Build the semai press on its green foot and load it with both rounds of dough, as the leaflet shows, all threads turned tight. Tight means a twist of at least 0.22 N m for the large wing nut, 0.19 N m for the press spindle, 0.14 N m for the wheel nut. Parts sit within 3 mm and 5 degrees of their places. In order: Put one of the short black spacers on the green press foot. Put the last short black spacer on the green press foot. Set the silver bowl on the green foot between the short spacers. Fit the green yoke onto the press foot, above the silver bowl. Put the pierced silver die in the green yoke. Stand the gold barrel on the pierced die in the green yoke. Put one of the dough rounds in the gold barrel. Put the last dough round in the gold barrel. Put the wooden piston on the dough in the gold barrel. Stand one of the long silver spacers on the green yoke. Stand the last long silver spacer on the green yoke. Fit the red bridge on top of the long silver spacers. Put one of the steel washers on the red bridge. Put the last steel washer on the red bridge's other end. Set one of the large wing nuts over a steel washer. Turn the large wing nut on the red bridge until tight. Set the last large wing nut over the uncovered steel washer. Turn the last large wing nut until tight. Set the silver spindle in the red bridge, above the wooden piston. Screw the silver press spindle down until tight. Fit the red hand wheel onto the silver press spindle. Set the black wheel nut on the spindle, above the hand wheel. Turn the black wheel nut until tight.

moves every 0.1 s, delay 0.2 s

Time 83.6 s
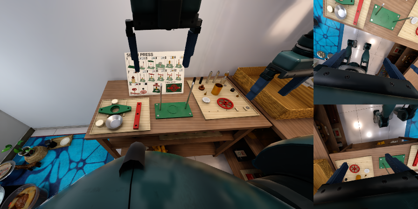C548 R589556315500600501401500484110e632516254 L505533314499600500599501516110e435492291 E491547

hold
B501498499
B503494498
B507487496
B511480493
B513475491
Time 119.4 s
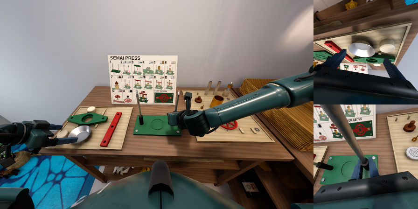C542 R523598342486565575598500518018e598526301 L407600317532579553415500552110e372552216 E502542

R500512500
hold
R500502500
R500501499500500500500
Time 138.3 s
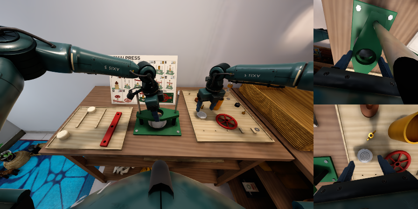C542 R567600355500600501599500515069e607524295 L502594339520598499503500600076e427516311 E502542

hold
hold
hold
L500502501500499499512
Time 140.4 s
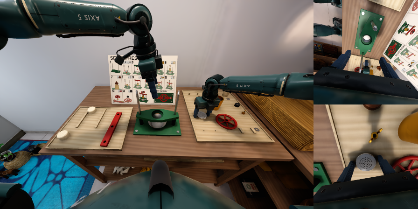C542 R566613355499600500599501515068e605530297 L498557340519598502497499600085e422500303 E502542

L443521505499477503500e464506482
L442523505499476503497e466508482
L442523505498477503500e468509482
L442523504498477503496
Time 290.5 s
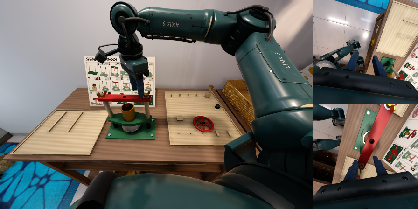C542 R483558337500600500439501579044e558510332 L411544272500600500502500600042e372520216 E476542

R516500512500476500500
R523500501500476500500
R522501487500476500500
R516501477500476499500e517499497
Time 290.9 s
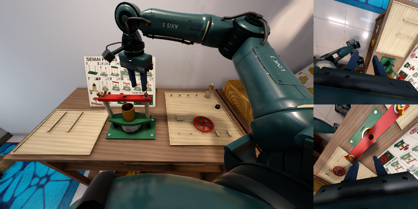C542 R486557343500600500415500552043e558513333 L411544272500600500502500600042e372520216 E476542

R504501470500475499500
R491500469500475500500
R480500476499476500500
R475500488499476499500
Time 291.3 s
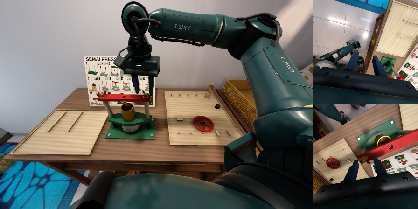C542 R490558335500600501403500523043e564513332 L411544272500600500502500600042e372520216 E476542

R476500502499476500500
R481500513500476500500
R495500519500476500500
R509501520500476500500
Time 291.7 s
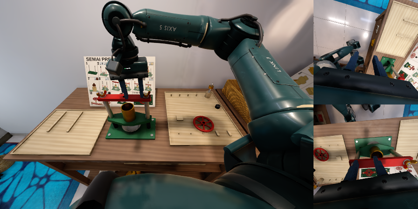C542 R480557330500600500402500482044e555514333 L411544272500600500502500600042e372520216 E476542

R521501513500476500500
R528500503500476500500e528503499
R528500490500476500500
R523500478500476500500
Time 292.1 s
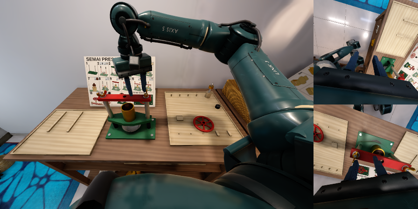C542 R485558336500600500414500449043e557517334 L411544272500600500502500600042e372520216 E476542

R511501471500476499500
R499500471499476499500
R486500479499476500500
R479500489499476500500
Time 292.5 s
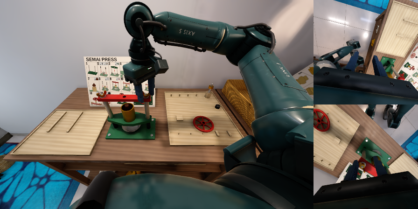C542 R492558327500600501438501421044e565518333 L411544272500600500502500600042e372520216 E476542

R480500503499476500500
R485500513500477500500e487500501
R492495512500486500500e493498500
R498490506e498496499
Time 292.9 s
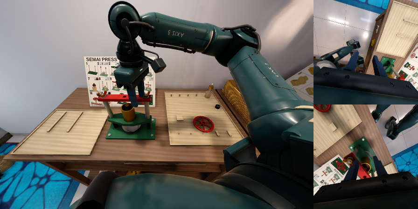C542 R485558324500600500470500405043e558519335 L411544272500600500502500600042e372520216 E476542

R507492508
R515497514
R518503518
R516508517
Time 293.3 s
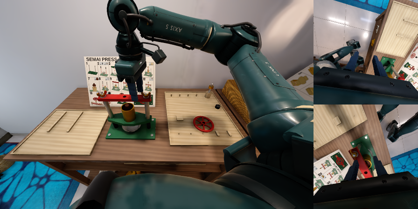C542 R486555329500600500478500403044e557518335 L411544272500600500502500600042e372520216 E476542

R510512510
R504514503500499500460
R500510500500499500460
R500504500500500500462
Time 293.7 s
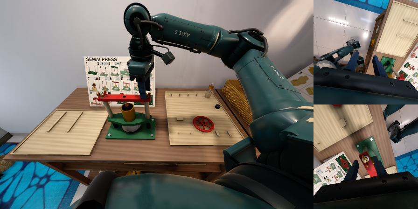C542 R491558334500600500478500403044e564521334 L411544272500600500502500600042e372520216 E476542

hold
hold
hold
hold
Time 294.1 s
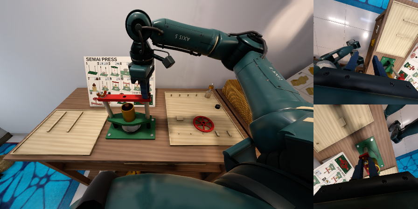C542 R492561334500600500478500402015e565523335 L411544272500600500502500600042e372520216 E476542

hold
R500500499500523500500
R500500499500546500500e501492498
R500500499501555500500
R500500499501556500500
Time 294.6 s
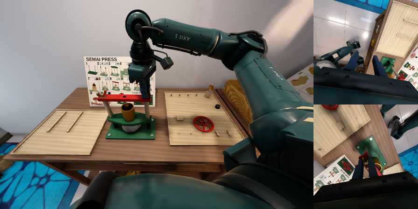C542 R492561334500600500457500410014e565522335 L411544272500600500502500600042e372520216 E476542

R500500499500555500500
R500500499500555500500e501490497
R500500500501556500500
R500500500501556500500
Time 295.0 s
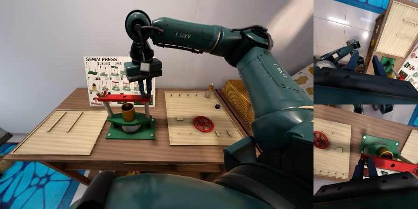C542 R491561334500600500405500470014e565519334 L411544272500600500502500600042e372520216 E476542

R500500500501555500500
R500500500501555500500e501491497
R501500500501555500500
R501500500500556500500
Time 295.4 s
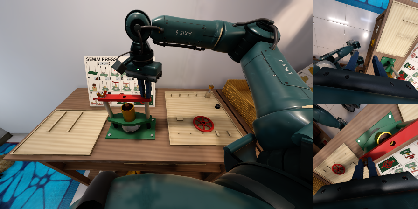C542 R491561334500600500413500550014e566516333 L411544272500600500502500600042e372520216 E476542

R501500500500556500500e501490496
R501500500501556500500
R501500500501556500500
R501500499500552500500
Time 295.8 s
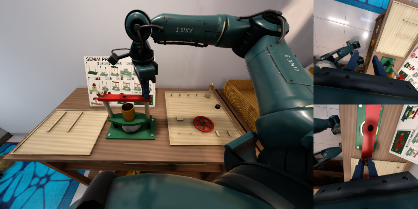C542 R491561334500600500477500597014e566512331 L411544272500600500502500600042e372520216 E476542

R501500499500534500500
hold
hold
hold
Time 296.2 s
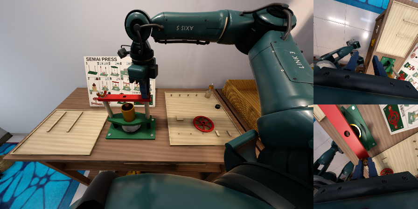C542 R491561334500600500535500594014e566509330 L411544272500600500502500600042e372520216 E476542

R501500499500524500500e500493497
R501500499500546500500
R501500499500555500500
R501500499500556500500
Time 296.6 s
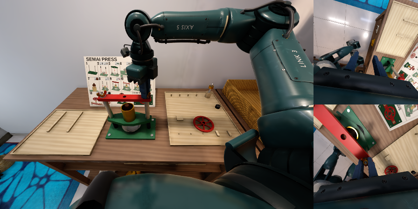C542 R491561334499600500547500588014e566508330 L411544272500600500502500600042e372520216 E476542

R501500499500557500500e499487494
R501499499500557500500
R501499499501557500500
R501499499501554500500
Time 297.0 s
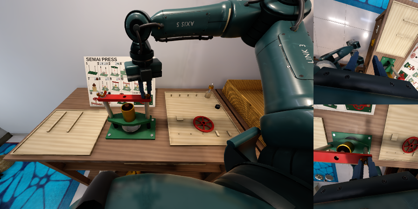C542 R491561334500600500596500529014e566504328 L411544272500600500502500600042e372520216 E476542

R501499499501536500500
hold
hold
hold
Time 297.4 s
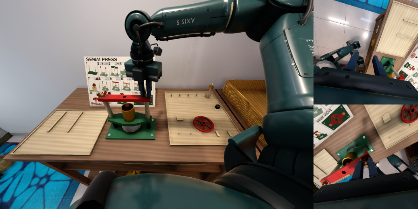C542 R491561334500600500594500465015e566500326 L411544272500600500502500600042e372520216 E476542

R501499499500506500516
hold
hold
hold
hold
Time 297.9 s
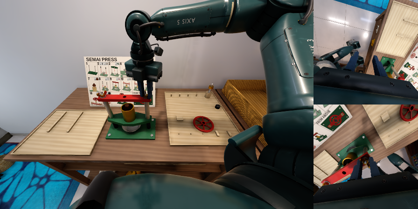C542 R491561334499600499593500463021e566500326 L411544272500600500502500600042e372520216 E476542

hold
hold
hold
R500490500
R500479500
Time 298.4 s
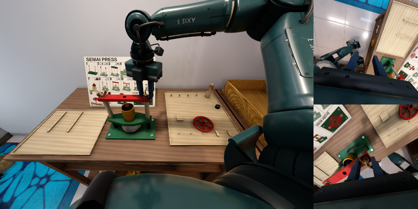C542 R491561334500600500592500460031e566500326 L411544272500600500502500600042e372520216 E476542

R500469500e498486491
R499464500e497485490
R499467500
R500476500
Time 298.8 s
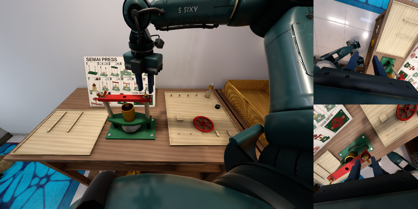C542 R492553334500600500592500460031e566497324 L411544272500600500502500600042e372520216 E476542

R500487501
R500496500
hold
hold
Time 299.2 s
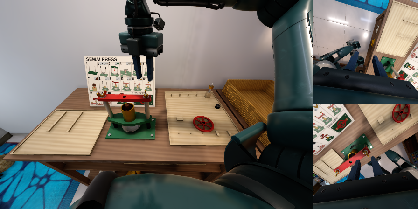C542 R491542334500600500592500460031e565493321 L411544272500600500502500600042e372520216 E476542

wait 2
B499498502
B495492507
B491483515
B487476522
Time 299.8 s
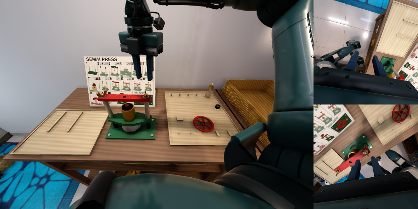C542 R491542334500600500592500460031e565493321 L411544272500600500502500600042e372520216 E476542

B484471526
B484470527
B485473525
B489479519
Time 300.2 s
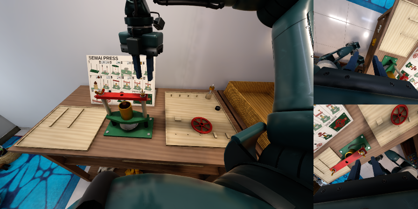C542 R491542334500600500592500460031e565493321 L411544272500600500502500600042e372520216 E476542

B493487512
hold
hold
hold
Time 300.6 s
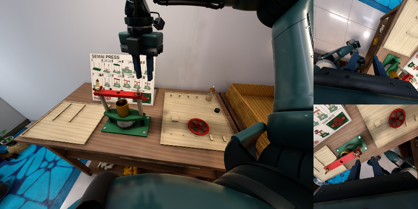C542 R491542334499600500592500460031e565493321 L411544272500600500502500600042e372520216 E476542

hold
hold
hold
R507503504500497500500
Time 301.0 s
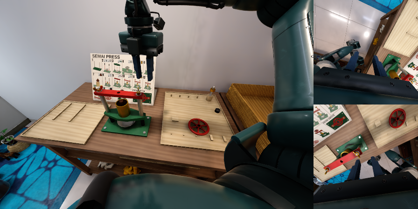C542 R491542334500600500592500460031e565493321 L411544272500600500502500600042e372520216 E476542

R516506509500492500500
R527510516500487500500
R536514521500483500503
R544517525499480500500
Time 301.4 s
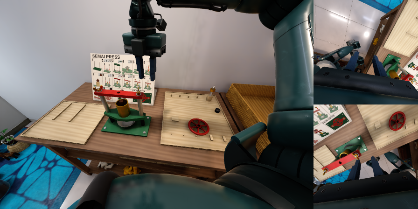C542 R494543335499600500593500463031e568495322 L411544272500600500502500600042e372520216 E476542

R549519528499477499504
R550519530500476499500e536524495
R550519530500476500506e534522492
R550519529500476500500
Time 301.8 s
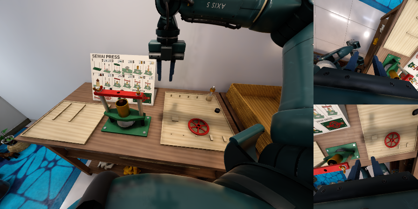C542 R513550346499600499600500494031e583505322 L411544272500600500502500600042e372520216 E476542

R551520529500475500505
R551520529500475499500
R550519529500476499500
R550519530500476500500
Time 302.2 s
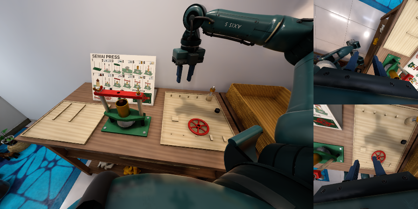C542 R535559359499600499596501529039e597515319 L411544272500600500502500600042e372520216 E476542

R550519530500475500500e513512492
R550519530500475500500e509509494
R549518530501475500504e506507496
R550520529500475500500
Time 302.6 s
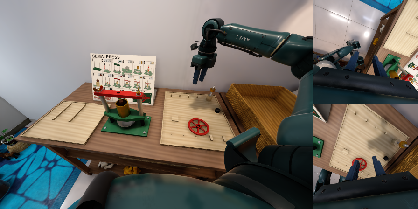C542 R557567372500600499579501561039e604522315 L411544272500600500502500600042e372520216 E476542

R549519529500476500500
R545517527500478500500
R537514524501481500500
R527510517501486500500
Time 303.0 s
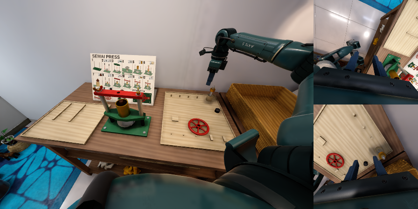C542 R579576385500600499552501585043e605526315 L411544272500600500502500600042e372520216 E476542

R518506512501490500500
R508503506
hold
hold
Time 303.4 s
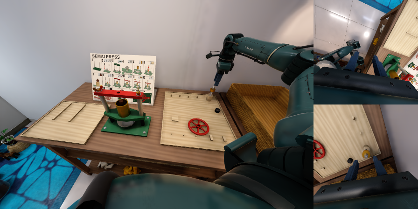C542 R592581392499600500533501594043e602528318 L411544272500600500502500600042e372520216 E476542

hold
hold
R498509500
R497518499500499499500
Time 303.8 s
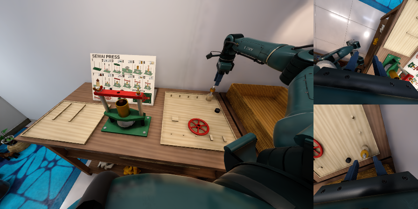C542 R592581393500600500532500595043e602528318 L411544272500600500502500600042e372520216 E476542

R497524499
R497524499
R498521499
R500516499
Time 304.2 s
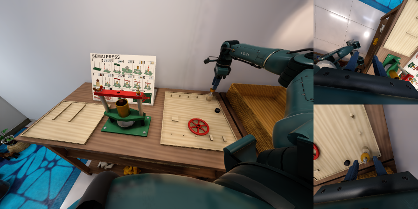C542 R591589393501600500531500595043e602530318 L411544272500600500502500600042e372520216 E476542

R500509500
hold
hold
R500500500500500500460
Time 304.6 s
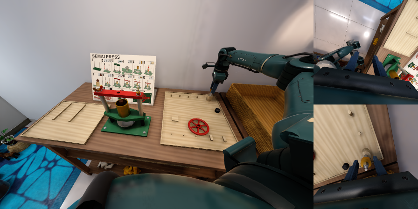C542 R591595392501600500531500595043e602532319 L411544272500600500502500600042e372520216 E476542

R500500500500500500460
R500500500500500500460
hold
hold
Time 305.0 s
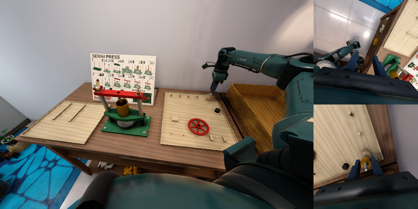C542 R591595392501600500531500595029e602532319 L411544272500600500502500600042e372520216 E476542

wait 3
R500491500
R500481500
R500475500
R499474499500499500500
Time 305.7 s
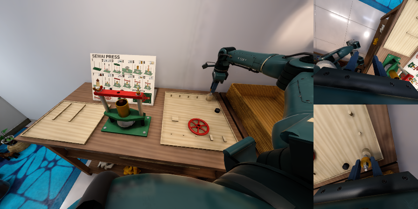C542 R591593392501600500531500595029e602531318 L411544272500600500502500600042e372520216 E476542

R491472497500496500500
R480471493500491500500e500488498
R465473488500484500500e500487497
R452476483500478500500
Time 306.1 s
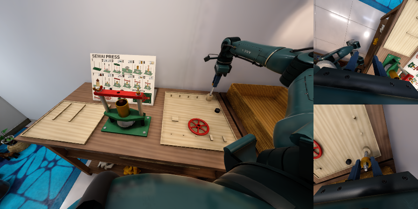C542 R589582392500600500529500596029e603528318 L411544272500600500502500600042e372520216 E476542

R445477480499474500500
R444477479499473500500
R444477480499474501500
R444477480499474501500
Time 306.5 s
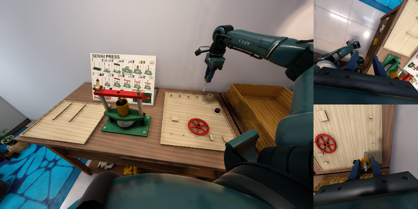C542 R571571385501600501498499600029e602524317 L411544272500600500502500600042e372520216 E476542

R444477480499473500500e480482509
R444476480500473500500
R444476479500474501500
R444477479499474501500
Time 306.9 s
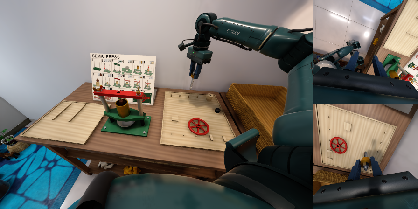C542 R549563377500600500464500593029e595518321 L411544272500600500502500600042e372520216 E476542

R444477480499474500500
R444477480500474500500
R444478480500473500500e461483507
R443481480500473501500e457483505
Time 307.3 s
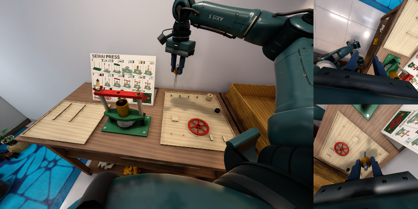C542 R522551367500600500427500568029e582511326 L411544272500600500502500600042e372520216 E476542

R442484479500474501500
R442487479500474500500
R441492478500473500500
R441496479500474500500
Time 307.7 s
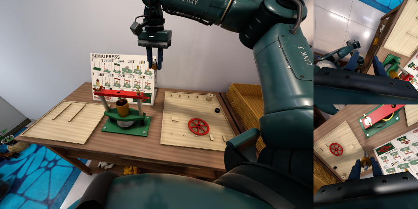C542 R500544360500600500408500539029e564505329 L411544272500600500502500600042e372520216 E476542

R446497481500477500500
R454498483500480500500e458497492
R468498488500485501500
R480498493500491501500
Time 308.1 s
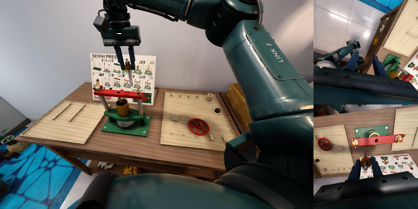C542 R472540349501600500400501496029e542503328 L411544272500600500502500600042e372520216 E476542

R490499497500495500500
R495500498
hold
hold
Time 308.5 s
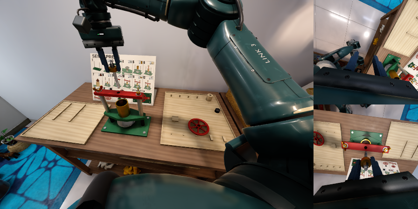C542 R462540345500600500402500480029e532503326 L411544272500600500502500600042e372520216 E476542

hold
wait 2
R501500493500499500500
R502500486500498500500
R502501488500498500500
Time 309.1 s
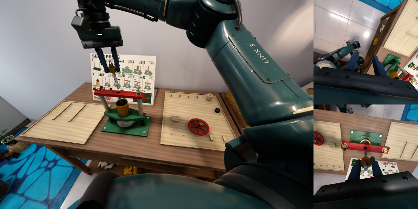C542 R461540345500600500402500480029e531503326 L411544272500600500502500600042e372520216 E476542

R501503493
R500505498
R500506501
R500509501
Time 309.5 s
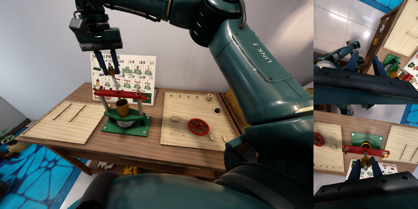C542 R462541341500600500403500478029e533503326 L411544272500600500502500600042e372520216 E476542

R500513500
R501515500
R501515500
R500512500
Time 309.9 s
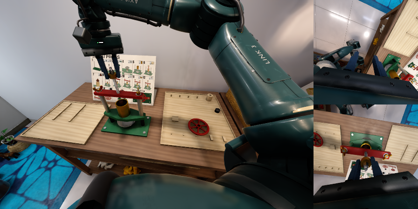C542 R462545341500600500403500477029e534505327 L411544272500600500502500600042e372520216 E476542

R500509500
R500505500500499500500
hold
hold
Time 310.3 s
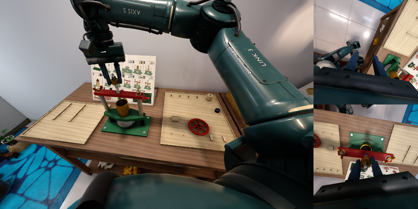C542 R462551341500600500403500478029e535507329 L411544272500600500502500600042e372520216 E476542

R499502500500523500500
R499502500500546500500e500492496
R499502500501556500500
R499502500501557500500
